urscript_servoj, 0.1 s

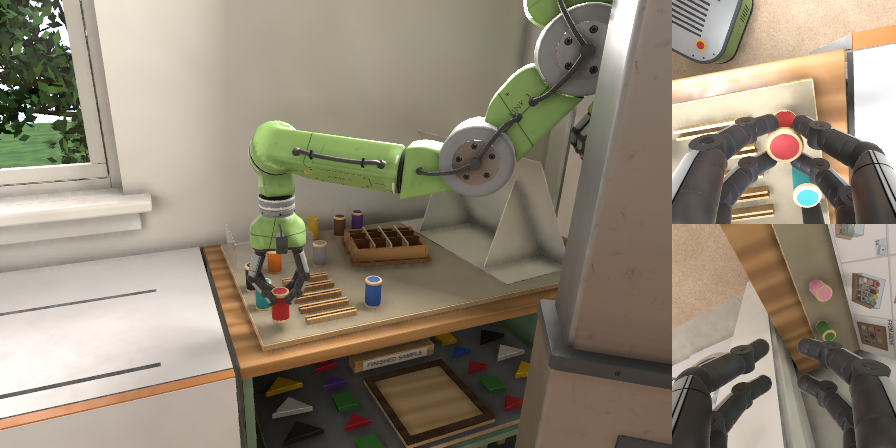R joints -9 37 33 28 158 101 54, 709 -52 250, 22 20 -96, -27 95 14, 24, tips 18 -20 147, 18 20 147, -18 20 147, -18 -20 147. L joints 87 -29 54 68 142 115 -10, 98 529 86, 0 0 -100, -43 90 0, 11, tips 19 15 146, 18 -13 147, -18 -13 147, -18 14 146. Torso joints 832. Base. Camera -588 233 494, 90 26 -35, 28 -96 1
servoj([-0.1635, 0.6528, 0.5811, 0.4827, 2.7580, 1.7622, 0.9384]) # right
rq_move(207) # right
set_thumb([0.018, -0.020, 0.147]) # right
set_index([0.018, 0.020, 0.147]) # right
set_middle([-0.018, 0.020, 0.147]) # right
set_ring([-0.018, -0.020, 0.147]) # right
servoj([1.5187, -0.5023, 0.9465, 1.1914, 2.4751, 2.0058, -0.1672]) # left
rq_move(232) # left
set_thumb([0.019, 0.015, 0.146]) # left
set_index([0.018, -0.013, 0.147]) # left
set_middle([-0.018, -0.013, 0.147]) # left
set_ring([-0.018, 0.014, 0.146]) # left
set_torso([0.832])
set_base([0.000, 0.000, 0.0000])

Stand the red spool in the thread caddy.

servoj([-0.1634, 0.6544, 0.5794, 0.4817, 2.7586, 1.7612, 0.9387]) # right
rq_move(208) # right
set_thumb([0.018, -0.020, 0.146]) # right
servoj([1.4179, -0.5362, 1.0217, 1.2286, 2.4073, 2.1278, -0.1354]) # left
rq_move(255) # left
set_thumb([0.018, 0.012, 0.146]) # left
set_index([0.018, -0.009, 0.145]) # left
set_middle([-0.018, -0.010, 0.145]) # left
set_ring([-0.018, 0.010, 0.145]) # left
